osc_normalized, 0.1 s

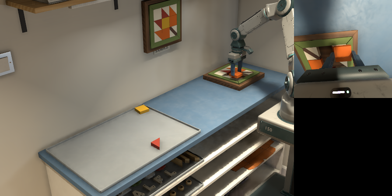R -181 -490 80, 0 1 -100, 100 0 0, 54. Base. Camera 1518 639 918, -60 -67 -44, -73 68 -5

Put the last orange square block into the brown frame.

[0.000, 0.000, 0.000, 0.000, 0.000, 0.000, 0.10, -0.102, 0.000, 0.000]
